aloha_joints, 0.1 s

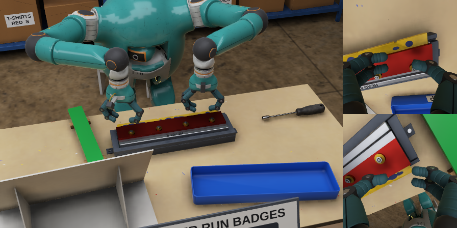R joints 127 63 -78 88 -76 95 -6, 564 -163 77, 1 1 -100, -50 -87 -1, 40, tips 0 -30 129, 12 28 131, -12 28 131. L joints 131 53 -81 82 -74 94 129, 570 102 77, 0 1 -100, 32 95 1, 40, tips 0 29 130, 12 -28 131, -12 -28 131. Torso joints 346. Base. Camera 1699 -270 1021, -76 18 -63, 23 97 -1
[2.281, 0.928, -1.422, 1.434, -1.298, 1.644, 2.253, 0.32, 0.000, 0.029, 0.130, 0.012, -0.028, 0.131, -0.012, -0.028, 0.131, 2.211, 1.095, -1.356, 1.537, -1.318, 1.665, -0.102, 0.32, 0.000, -0.030, 0.129, 0.012, 0.028, 0.131, -0.012, 0.028, 0.131, 0.346, 0.000, 0.000, 0.000]

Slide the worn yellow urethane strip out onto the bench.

[2.263, 1.013, -1.404, 1.535, -1.296, 1.648, 2.139, 0.32, 0.000, 0.029, 0.130, 0.012, -0.029, 0.130, -0.012, -0.027, 0.130, 2.223, 1.152, -1.378, 1.621, -1.292, 1.646, 0.379, 0.32, 0.000, -0.029, 0.129, 0.012, 0.028, 0.131, -0.012, 0.028, 0.131, 0.345, 0.000, 0.000, 0.000]
